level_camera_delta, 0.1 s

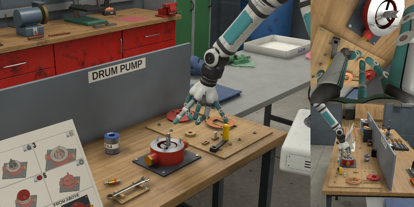R 145 643 1553, -26 96 11, -43 -22 87, 18, tips 0 -17 147, 113 -37 129, 10 14 147, -10 14 147, -113 -37 129. Base. Camera 1613, 0 35 94, 100 1 0

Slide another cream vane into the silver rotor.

R539511537501495490501t500500500i500500500m499499500r500500500l500501500 B500500500
